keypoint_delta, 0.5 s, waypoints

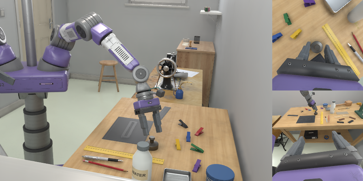R -508 331 1023, 90 40 -16, -13 -10 -99, 94. L 81 478 946, 24 88 -41, -86 0 -50, 48. Camera 1389, 1 32 95, 100 -4 0

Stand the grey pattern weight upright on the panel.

R500500500 L501502496505500499503500503
